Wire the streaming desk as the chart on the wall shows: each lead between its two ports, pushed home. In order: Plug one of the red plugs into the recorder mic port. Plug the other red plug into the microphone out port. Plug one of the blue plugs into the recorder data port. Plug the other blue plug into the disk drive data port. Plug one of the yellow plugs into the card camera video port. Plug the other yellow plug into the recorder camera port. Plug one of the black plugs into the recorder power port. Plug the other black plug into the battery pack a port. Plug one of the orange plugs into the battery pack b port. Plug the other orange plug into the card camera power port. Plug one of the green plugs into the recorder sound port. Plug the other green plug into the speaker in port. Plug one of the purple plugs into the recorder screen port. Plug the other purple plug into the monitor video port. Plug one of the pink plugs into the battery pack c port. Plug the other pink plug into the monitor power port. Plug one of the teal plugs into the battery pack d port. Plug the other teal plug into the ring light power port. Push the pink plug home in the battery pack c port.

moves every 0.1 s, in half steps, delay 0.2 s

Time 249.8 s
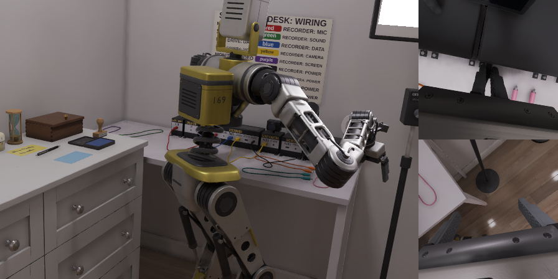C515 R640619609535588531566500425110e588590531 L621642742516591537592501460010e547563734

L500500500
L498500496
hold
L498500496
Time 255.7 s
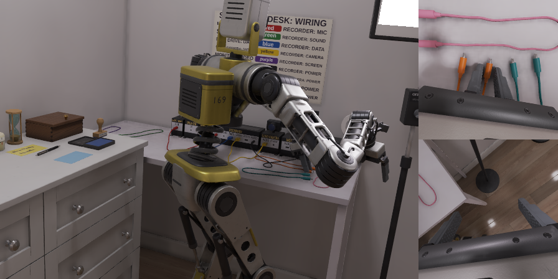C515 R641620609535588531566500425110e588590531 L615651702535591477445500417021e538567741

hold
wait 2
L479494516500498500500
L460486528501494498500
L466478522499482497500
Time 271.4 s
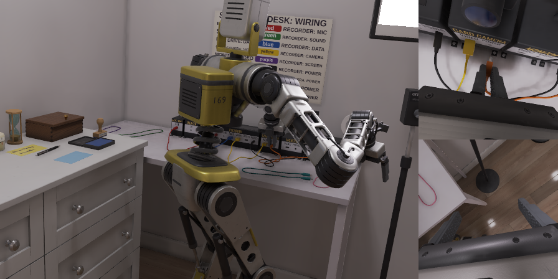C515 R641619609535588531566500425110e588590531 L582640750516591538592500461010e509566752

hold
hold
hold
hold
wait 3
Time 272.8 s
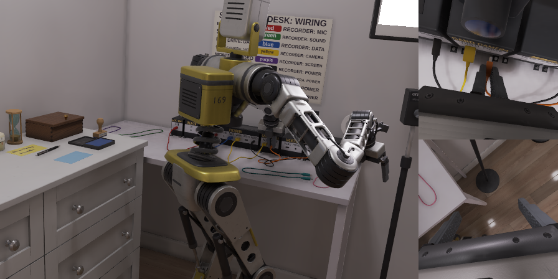C515 R641619609535588531566500425110e588590531 L582642753517591538592500461010e508567752

L502500508
L504500509
L504500509
L506500510
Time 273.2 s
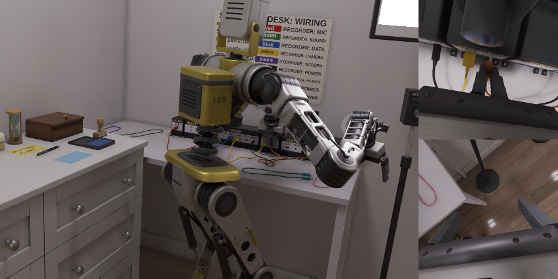C515 R641620609535588531566500425110e588590531 L582642755517591538592500461010e508566752

L506500513
L507498516
L507498516
L508498518
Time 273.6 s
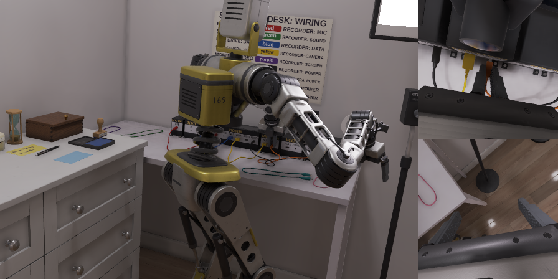C515 R640619609535588531566500425110e588590531 L583642756516591538592500461010e509566752

L509500519
L510500522
hold
hold
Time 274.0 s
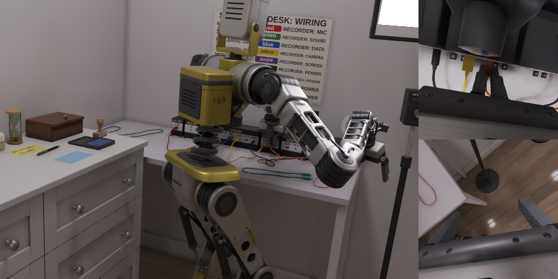C515 R640619609535588531566500425110e588590531 L583642757516592537592500461010e509566752

L506500510
L502500504
L500500500
L500500496
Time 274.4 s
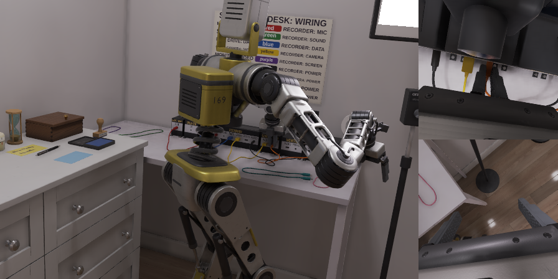C515 R640619609535588531566500425110e588590531 L583642757516591537592500461010e509566752

L499500495
L499500495500500500500
hold
hold
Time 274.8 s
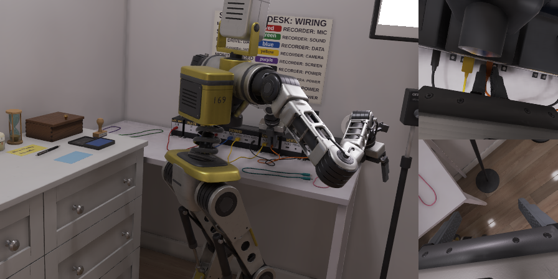C515 R641620609535588531566500425110e588590531 L583642757517591539592500461010e509567752

L499500495499500502510
L499500495499500502509
hold
hold
L499486495
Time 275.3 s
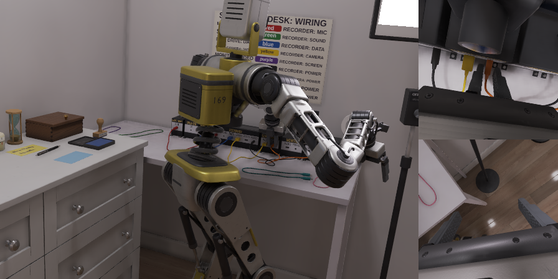C515 R641619609535588531566500425110e588590531 L583642756516591539592500461019e509567752

L493460484500498500500
L482446480500488500500e487476506
L467446481497476501503e487474506
L452462490497466501500
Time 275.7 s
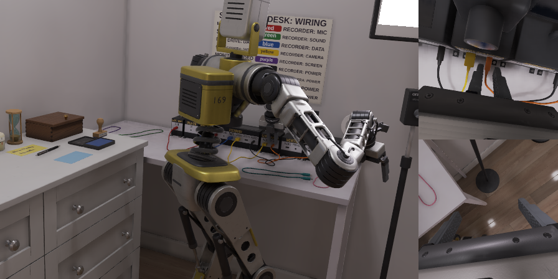C515 R641619609535588531566500425110e588590531 L582636754516591539593500463019e508565752

L437482505499464502500
L432496513499464502500
L433500516497464501500
L434502517497464501500
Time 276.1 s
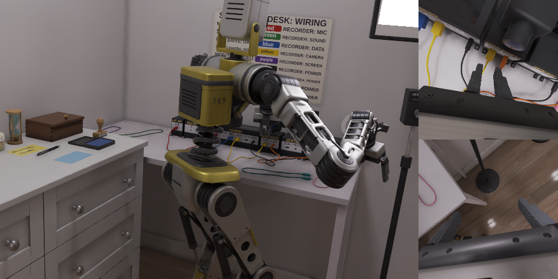C515 R641620609535588531566500425110e588591531 L571629753505591540599500486022e503561754

L437502516497464501500
L437502516497464501500
L438504514497464501500
L440504515498464499500
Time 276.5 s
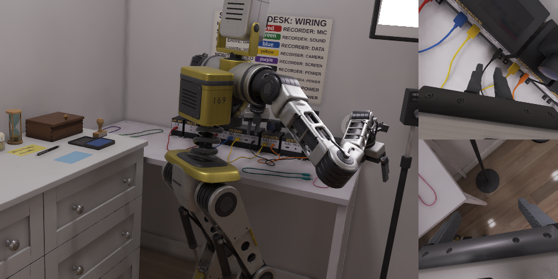C515 R641619609535588531566500425110e588591531 L556630757494592538599500514022e493561754

L439504517498466499500
L439504517497466501500
L439504517497464501500
L437504516498464499500
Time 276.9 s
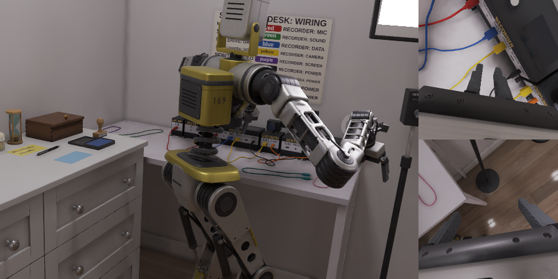C515 R641620609535588531566500425110e588591531 L543630761485593534592500540022e484560753

L434504517498464499500
L433504519498464499500
L432506520498464499500
L427506522500466500500
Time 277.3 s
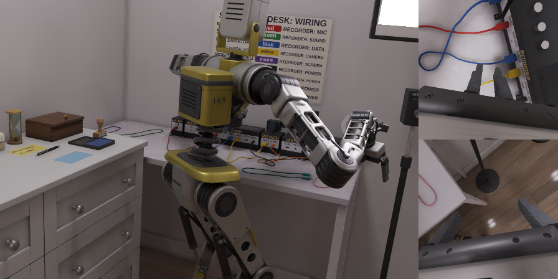C515 R641619609535588531566500425110e588591531 L529631764477593527577501563022e474558751

L421506520500468500500
L423506520498474499500
L433506519
L452504514
